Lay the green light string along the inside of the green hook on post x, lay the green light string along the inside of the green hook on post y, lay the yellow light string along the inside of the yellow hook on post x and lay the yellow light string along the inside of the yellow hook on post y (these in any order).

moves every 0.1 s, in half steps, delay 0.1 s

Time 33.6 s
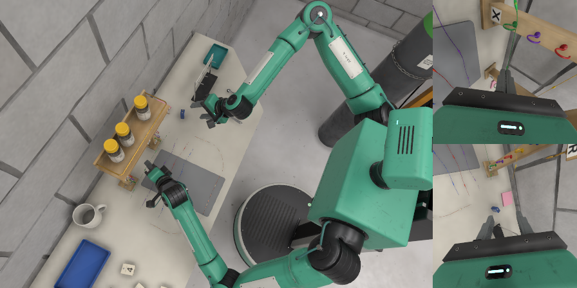C566 R506749389438573528437432537051e599671436 L455778346445545570453414519000e536779234

L467502518
L480510512
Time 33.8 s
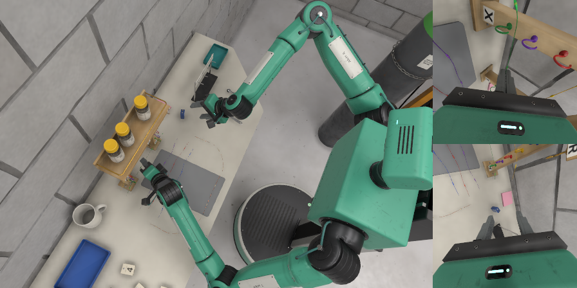C566 R506749389438573528437432537051e599671436 L451779348445545570453414518000e534778237

L496522503
L506524497
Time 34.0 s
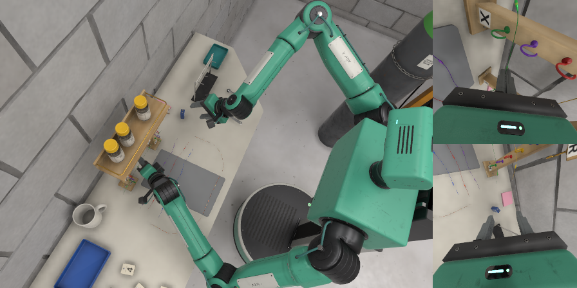C566 R506749389438573528437432537051e599671436 L450781349445545570453414518000e534778238

L513522493
L515518494
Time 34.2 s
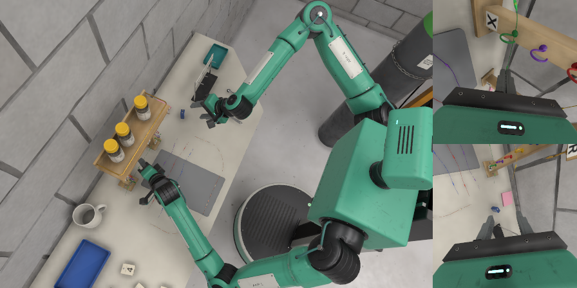C566 R506749389438573528437432537051e599671436 L451784348445545570453414518000e535779237

L515514494500500500525
L508506498
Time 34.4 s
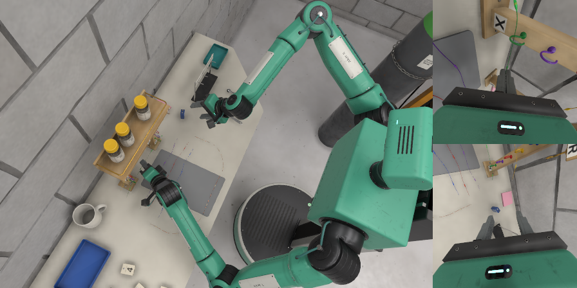C566 R506749389438573528437432537051e599671436 L452785347445545570453413518000e536780236

hold
hold
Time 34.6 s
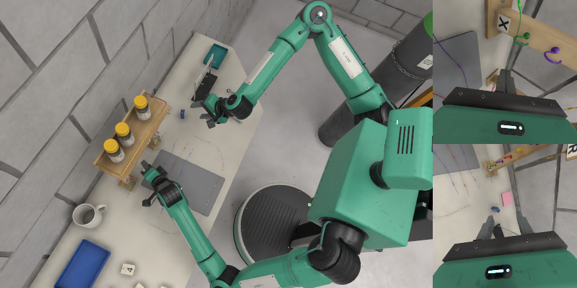C566 R506749389438573528437432537051e599671436 L452786347445545570453414518000e537780236

L503498499
hold
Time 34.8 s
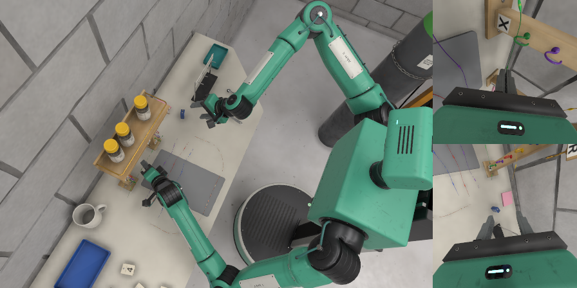C566 R506749389438573528437432537051e599671436 L452786347445545570453414518023e537780236

hold
hold
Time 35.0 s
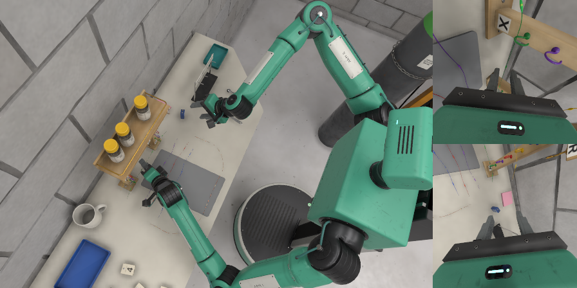C566 R506749389438573528437432537051e599671436 L452786347445545570453414518025e537780236

L503498499
L507494495
L512490486
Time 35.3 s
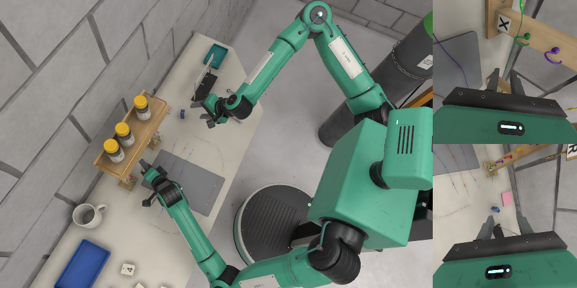C566 R506749389438573528437432537051e599671436 L452786347445545570453414518025e537780236

L521480475
L528470465498500499511
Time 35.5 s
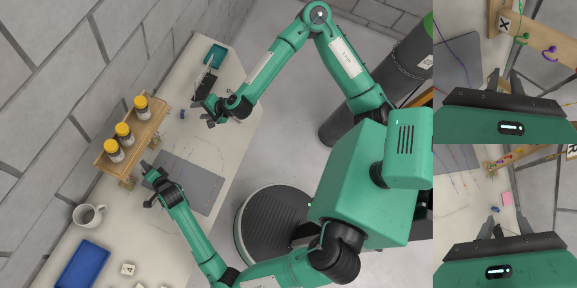C566 R506749389438573528437432537051e599671436 L455784344445545570453414518025e538780232

L532460456494500490500
L532450451490500481518e484474468
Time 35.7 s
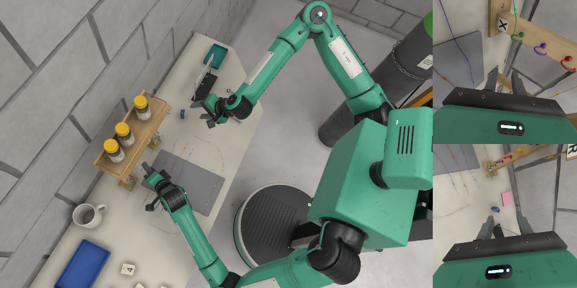C566 R506749389438573528437432537051e599671436 L458780340446548569451415520036e538779228

L530440450489500475500
L530438450488500473509
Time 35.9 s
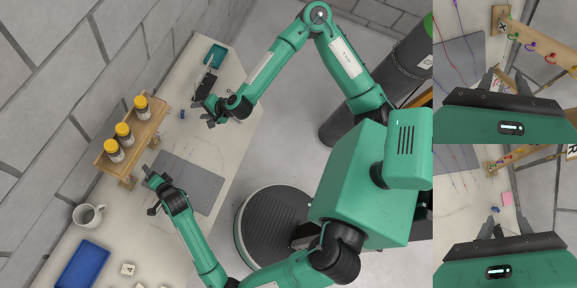C566 R506749389438573528437432537051e599671436 L461774334450555567443421523048e535775224

L528442454487500474500
L523450463488502480500
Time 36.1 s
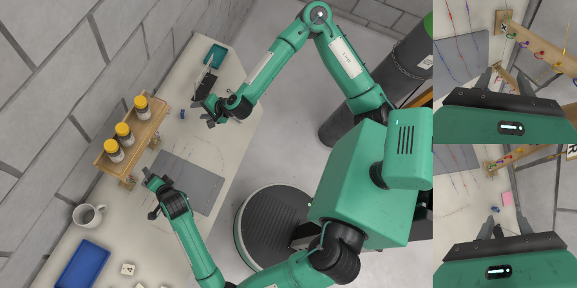C566 R506749389438573528437432537051e599671436 L463769330455561565438426525057e534773223

L516464475492502486500
L511478485496500491500
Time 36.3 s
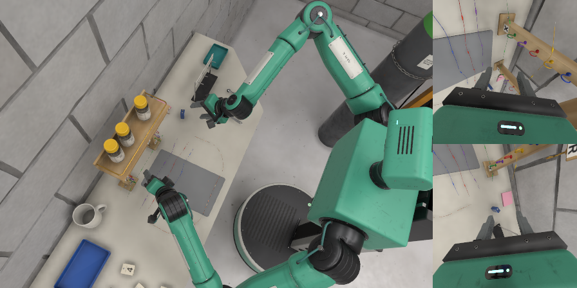C566 R506749389438573528437432537051e599671436 L465764326460567563432432529057e530767220

L507490492
L505494498498500499503
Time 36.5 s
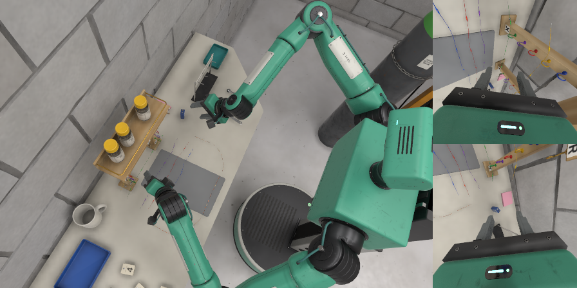C566 R506749389438573528437432537051e599671436 L466763325461568562431434529057e530767220

hold
hold
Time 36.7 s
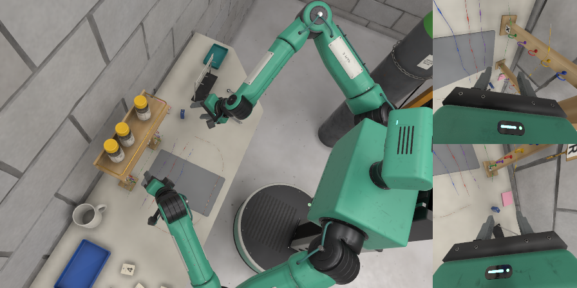C566 R506749389438573528437432537051e599671436 L466763325461568562431434529060e529766220

L502498501
hold
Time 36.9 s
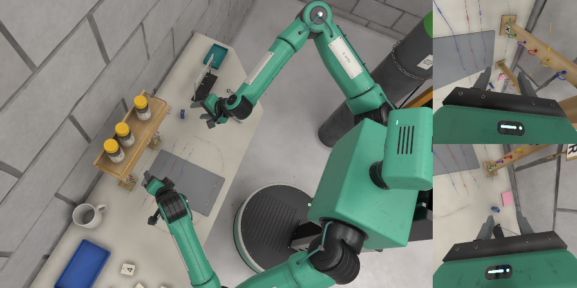C566 R506749389438573528437432537051e599671436 L466763325461568562431434529060e529766220

hold
hold
